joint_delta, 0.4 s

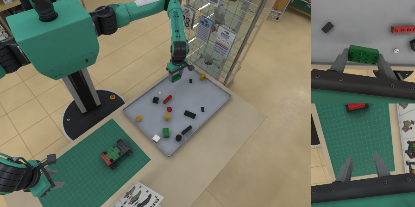R joints 109 47 -108 87 -63 79 117, 645 -261 212, -4 26 -97, 99 16 1, 46. L joints 90 89 -97 122 86 -84 33, 419 470 88, 0 1 -100, 0 -100 -1, 63. Torso joints 562. Base. Camera 977 -63 963, -45 32 -84, 56 83 1

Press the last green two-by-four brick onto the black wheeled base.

R499501504501498502501500 L542332474512518496465490 B500500500
